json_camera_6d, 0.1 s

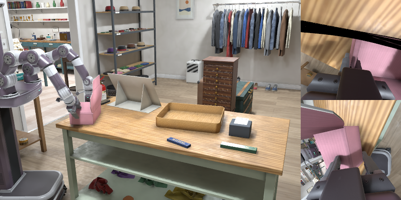R -485 81 1907, 15 55 82, -5 83 -55, 69. L -457 71 2181, 3 96 30, -5 30 -95, 13. Base. Camera 1514, -2 -96 -30
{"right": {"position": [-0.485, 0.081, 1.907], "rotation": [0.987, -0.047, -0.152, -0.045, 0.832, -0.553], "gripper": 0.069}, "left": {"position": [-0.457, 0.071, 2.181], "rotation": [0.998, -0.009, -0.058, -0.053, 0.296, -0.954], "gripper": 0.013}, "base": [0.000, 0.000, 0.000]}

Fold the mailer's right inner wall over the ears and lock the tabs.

{"right": {"position": [-0.475, 0.081, 1.934], "rotation": [0.986, -0.051, -0.158, -0.046, 0.831, -0.554], "gripper": 0.070}, "left": {"position": [-0.456, 0.071, 2.181], "rotation": [0.998, -0.010, -0.067, -0.061, 0.298, -0.953], "gripper": 0.000}, "base": [0.000, 0.000, 0.000]}
